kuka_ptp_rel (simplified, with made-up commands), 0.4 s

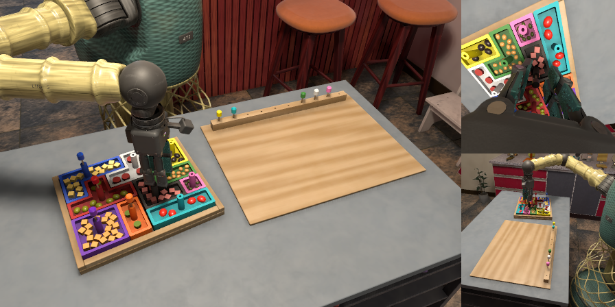R joints 129 76 57 117 -80 -90 4, 605 -448 120, 1 0 -100, 57 -82 0, 32. Torso joints 559. Base. Camera 1127 -778 748, -49 53 -69, 73 69 2

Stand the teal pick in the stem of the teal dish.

PTP_REL {A1 3.14, A2 -2.41, A3 1.37, A4 0.09, A5 4.06, A6 -2.92, A7 0.80}
